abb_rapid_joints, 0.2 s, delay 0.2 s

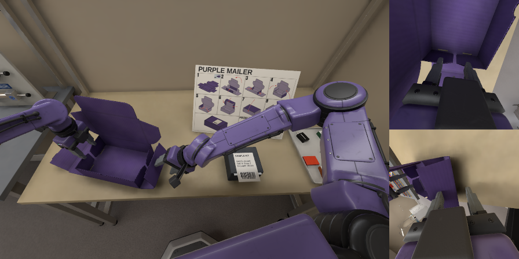R joints 98 41 62 129 -117 -42 146, 407 6 83, 31 56 -77, -37 -68 -63, 55. L joints 111 44 49 85 -49 -78 -67, 566 292 82, 1 -1 -100, -86 51 -1, 53. Torso joints 734. Base. Head -16 52. Camera 120 -22 643, 59 -17 -79, -27 -96 0
T_ROB_R: MoveAbsJ [98.4,41.3,62.2,129.1,-117.4,-42.1,146.2], vmax, fine, tool0;
T_ROB_R: g_MoveTo 55.4;
T_ROB_L: MoveAbsJ [111.2,44.1,49.2,84.8,-48.8,-78.4,-66.9], vmax, fine, tool0;
T_ROB_L: g_MoveTo 53.0;
Set_torso [733.7];
Set_base [0.0,0.0,0.0];
Set_head [-15.9,52.0];

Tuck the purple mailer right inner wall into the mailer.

T_ROB_R: MoveAbsJ [96.3,27.8,66.2,116.2,-114.6,-40.6,147.3], vmax, fine, tool0;
T_ROB_R: g_MoveTo 74.2;
T_ROB_L: MoveAbsJ [110.3,44.1,49.1,84.5,-49.2,-77.5,-67.4], vmax, fine, tool0;
T_ROB_L: g_MoveTo 53.4;
Set_head [-15.8,51.9];
